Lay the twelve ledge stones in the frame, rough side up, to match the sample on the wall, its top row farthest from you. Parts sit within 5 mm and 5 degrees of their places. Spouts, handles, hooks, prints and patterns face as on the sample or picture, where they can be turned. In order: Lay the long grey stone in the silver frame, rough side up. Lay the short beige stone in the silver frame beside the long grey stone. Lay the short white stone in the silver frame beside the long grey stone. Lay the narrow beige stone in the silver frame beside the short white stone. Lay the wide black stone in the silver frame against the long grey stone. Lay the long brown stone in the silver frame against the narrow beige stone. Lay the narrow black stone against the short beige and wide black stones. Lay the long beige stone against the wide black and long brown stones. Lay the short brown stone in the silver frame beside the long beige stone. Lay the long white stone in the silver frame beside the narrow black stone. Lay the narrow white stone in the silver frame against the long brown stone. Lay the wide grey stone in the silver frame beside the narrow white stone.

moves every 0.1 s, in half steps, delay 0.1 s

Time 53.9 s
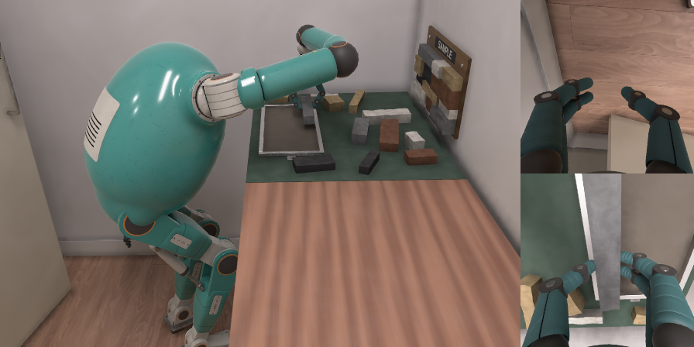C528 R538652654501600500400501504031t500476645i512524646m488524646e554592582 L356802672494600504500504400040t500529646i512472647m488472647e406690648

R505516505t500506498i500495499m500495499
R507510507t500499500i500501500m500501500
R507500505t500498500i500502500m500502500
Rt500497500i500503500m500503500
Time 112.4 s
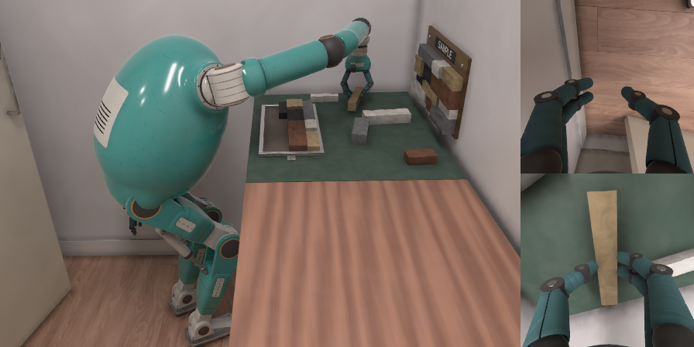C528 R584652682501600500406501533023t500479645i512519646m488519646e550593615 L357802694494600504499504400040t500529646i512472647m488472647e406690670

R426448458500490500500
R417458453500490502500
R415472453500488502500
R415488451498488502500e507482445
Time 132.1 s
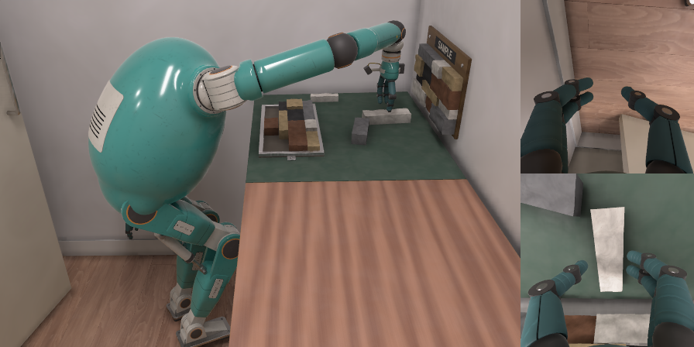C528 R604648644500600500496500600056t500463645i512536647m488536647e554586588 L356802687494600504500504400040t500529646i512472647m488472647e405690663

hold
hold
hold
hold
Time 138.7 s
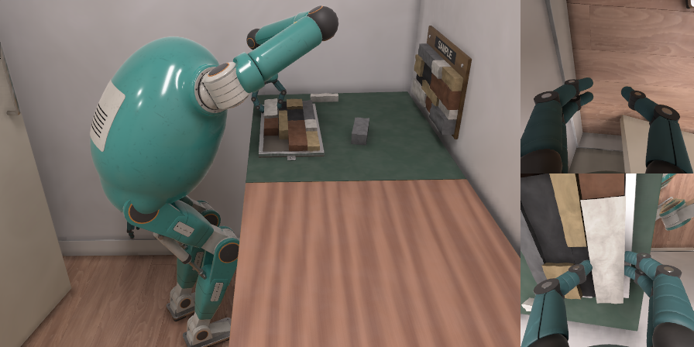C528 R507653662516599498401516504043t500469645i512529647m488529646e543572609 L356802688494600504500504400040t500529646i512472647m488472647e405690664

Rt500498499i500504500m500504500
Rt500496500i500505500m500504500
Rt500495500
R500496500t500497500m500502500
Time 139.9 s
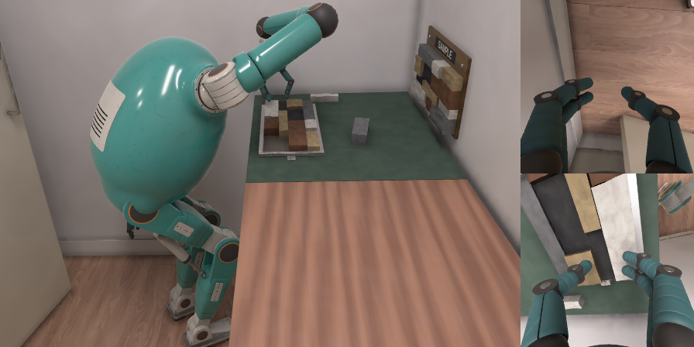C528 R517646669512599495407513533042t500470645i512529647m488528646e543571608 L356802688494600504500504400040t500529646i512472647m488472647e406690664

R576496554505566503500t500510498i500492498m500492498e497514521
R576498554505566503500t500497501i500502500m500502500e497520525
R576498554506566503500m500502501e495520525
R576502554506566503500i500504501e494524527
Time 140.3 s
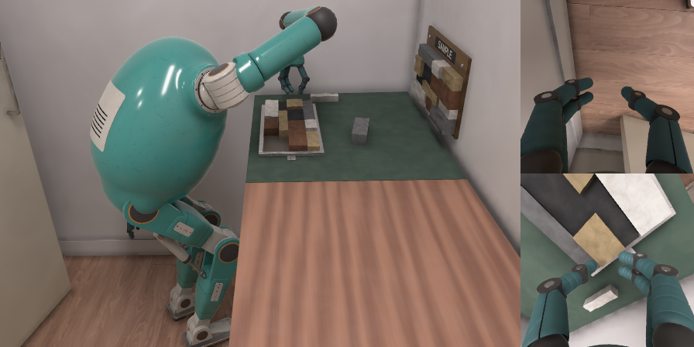C528 R531645679506600493429509570030t500477644i512524645m488523645e542574611 L356802688494600504500504400040t500529646i512472647m488472647e406690664

R578504554508568503500m500502501e490524534
R576504554508566501500
R567506549506558499500
R558506543506550499500
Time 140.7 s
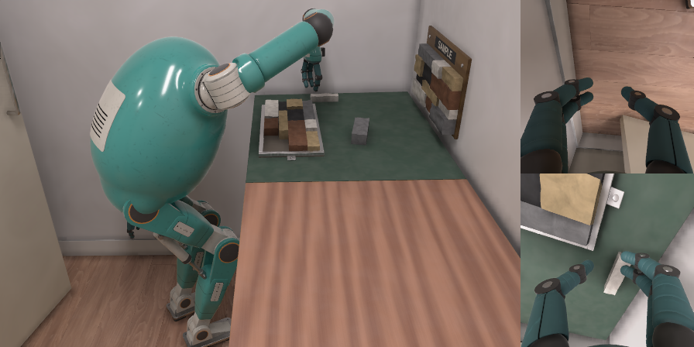C528 R548646691500600496473503596038t500472645i512527646m488527647e540579619 L356802688494600504500504400040t500529646i512472647m488472647e406690664

R547504532506538499500
R531504522504526499500
R516502512502514498500
R505500503
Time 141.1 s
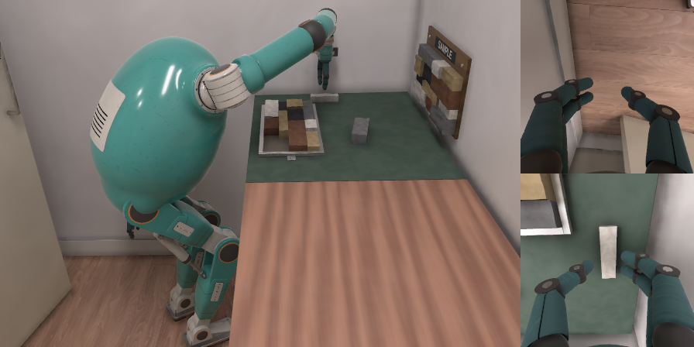C528 R558647698499600500504500600039t500472645i512527646m488527647e536586628 L356802688494600504500504400040t500529646i512472647m488472647e406690664

hold
hold
R502522498
R501544496m500499500
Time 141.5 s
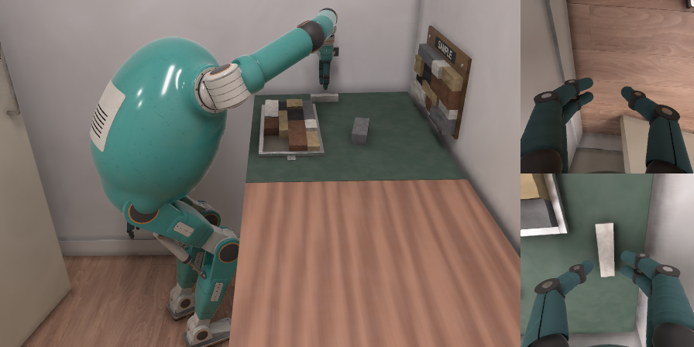C528 R558647698500600500504500600039t500472645i512527646m488527647e536586627 L356802688494600504500504400040t500529646i512472647m488472647e406690664

R501546496t500504499i500497499m500496499
R500534498t500503500i500497500m500496500e503508495
R500524500t500504500i500496500m500495500
R498514500t500503501i500496501m500496501
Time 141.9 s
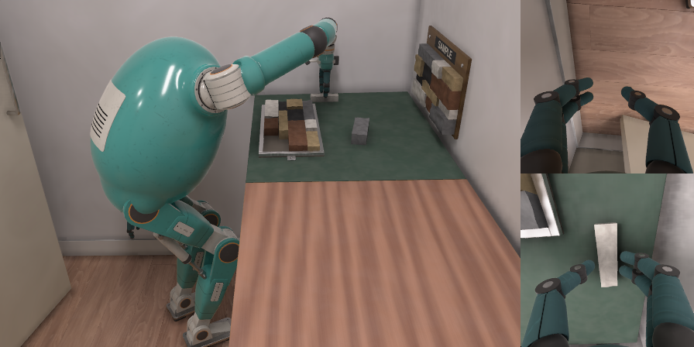C528 R559656698500600500504500600033t500474645i512525646m488524646e538589627 L356802688494600504500504400040t500529646i512472647m488472647e405690664

R500508500t500504500i500496500m500495500
Rt500504500i500496500m500500499
Rt500505500i500495500m500501499
Rt500499500i500495500m500501500
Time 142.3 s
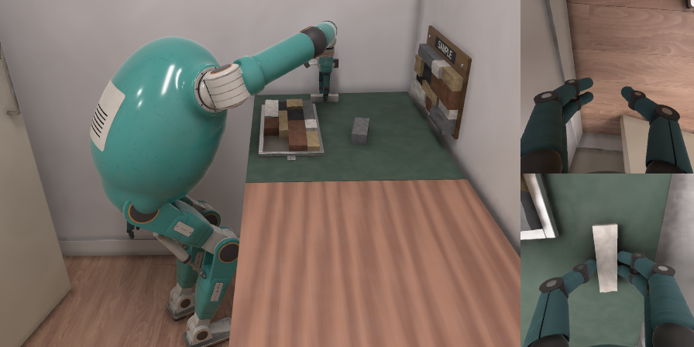C528 R559658698500600500504500600027t500477645i512522647m488521647e538590627 L356802688494600504500504400040t500529646i512472647m488472647e405690664

R500496500t500508497i500494498m500492498
R498488498500498500500t500517493i500487495m500485496
R492474489500490500500t500525489i500482493m500480493
R485460476502480500500
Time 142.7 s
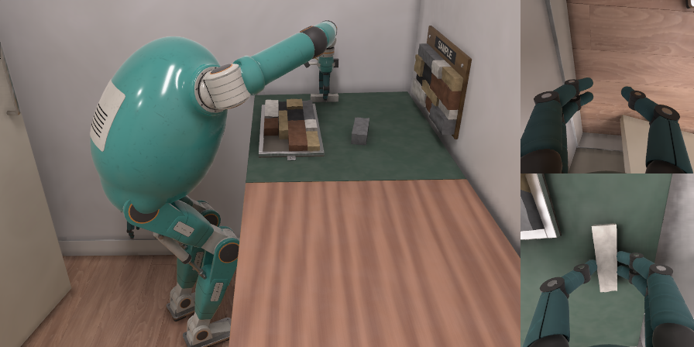C528 R558657697500600500503500600024t500479645i512520646m488520646e538588625 L356802688494600504500504400040t500529646i512472647m488472647e405690664

R474448459502466500500i500482493
R464446446500454500500
R457452435498444500500e523452430
R452462426498436500500e522456422
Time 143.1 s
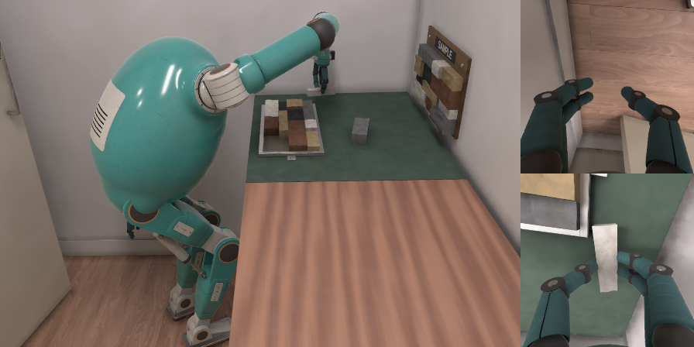C528 R552646688501600501474500597023t500480645i512520646m488520646e544578612 L356802688494600504500504400040t500529646i512472647m488472647e405690664

R449476420500432502500e522468424
R449488422500432502500
R449498422498432500500
R449502422498434500500
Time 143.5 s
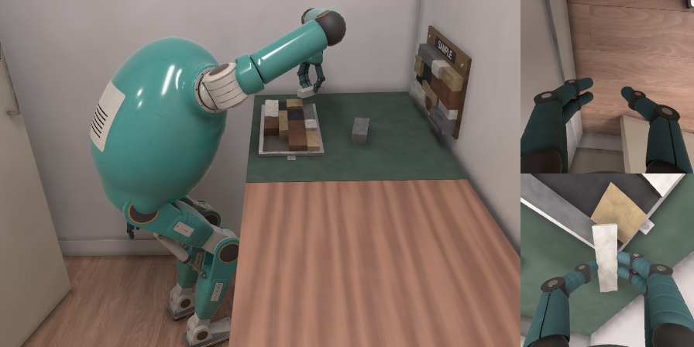C528 R541642671501600501431500572023t500480645i512520646m488520646e549573595 L356802688494600504500504400040t500529646i512472647m488472647e406690664

R449504422498434502500e512496438
R449506424498434502500e508496442
R454506432498440500500e507502451
R461506439498448500500e504502457
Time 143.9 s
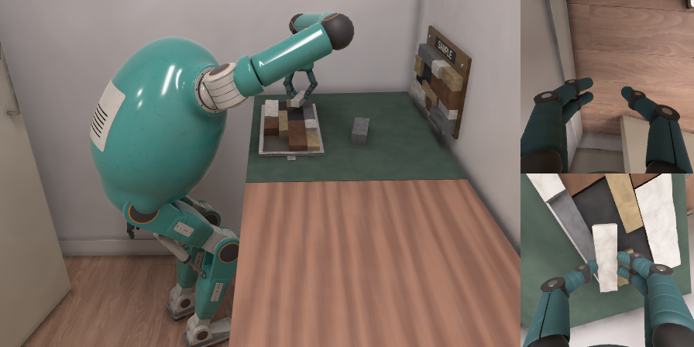C528 R531643656500600501406500535023t500480645i512520646m488520646e551573585 L356802688495600504500504400040t500529646i512472647m488472647e406690664

R472504455498462502500
R480502470498474502500
R490500485500486500500
R497498494500496500500
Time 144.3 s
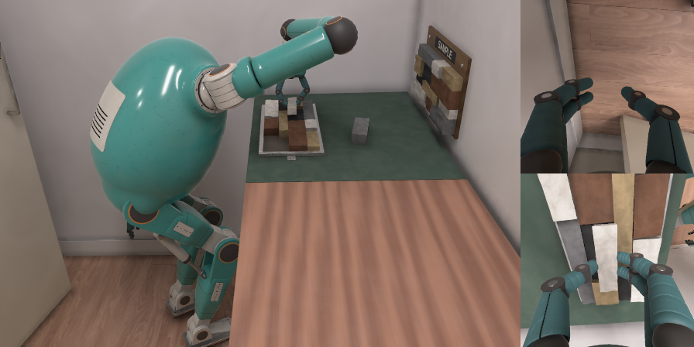C528 R524644646500600500400500505023t500480645i512520646m488520646e551574578 L356802688494600504500504400040t500529646i512472647m488472647e406690664

hold
hold
B499499500
B495496500
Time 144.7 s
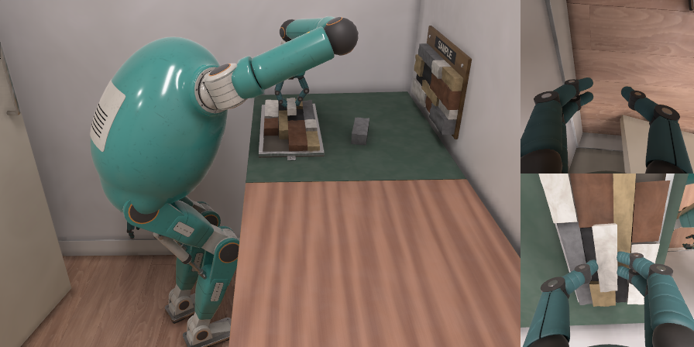C528 R524644645500600500400500503023t500480645i512520646m488520646e551574577 L356802688494600504500504400040t500529646i512472647m488472647e406690664

B488490500
B480483500
B472476499
B467471499
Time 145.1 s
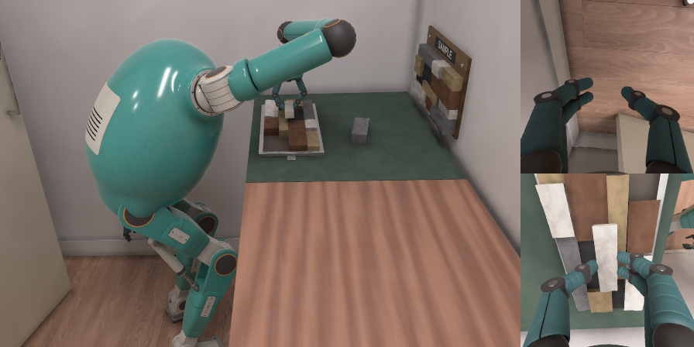C528 R520644636500600500400500503023t500480645i512520646m488520646e547574567 L352802678494600504500504400040t500529646i512472647m488472647e402690654

B464468499
B462467500
B463468500
B466471499
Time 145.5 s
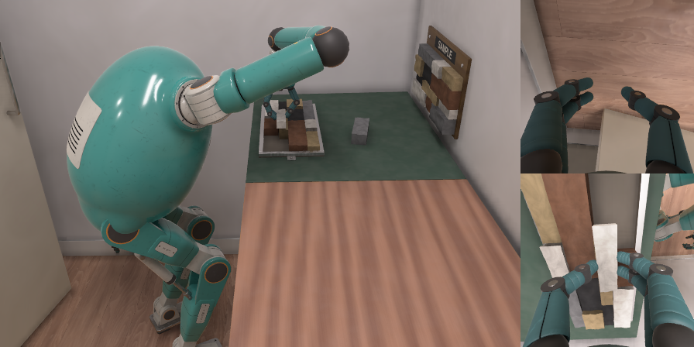C528 R513644617500600500400500503023t500480645i512520646m488520646e542574552 L345802660494600504500504400040t500529646i512472647m488472647e396690639

B470475499
B477480500
B485487500
B493494500
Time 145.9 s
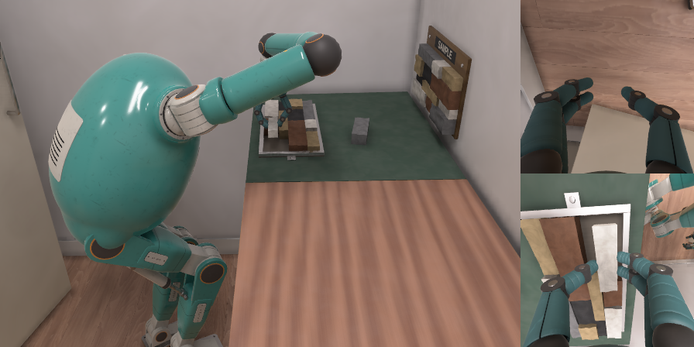C528 R507644602500600500400500504023t500480645i512520646m488520646e535574535 L340802646495600504499504400040t500529646i512472647m488472647e390690623

hold
hold
hold
hold
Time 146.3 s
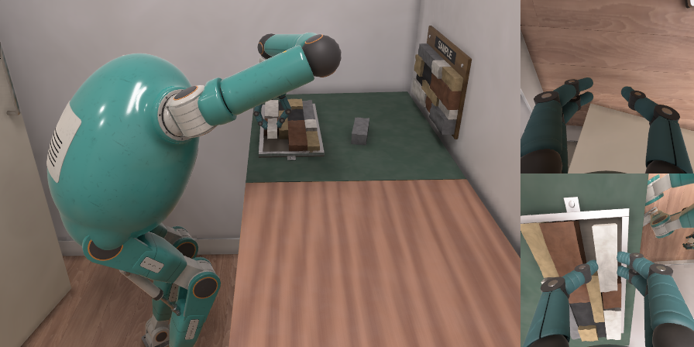C528 R507644602500600500400500504023t500480645i512520646m488520646e534574533 L339802645494600504499504400040t500529646i512472647m488472647e389690621

hold
hold
R502514498
R503528495502500500500
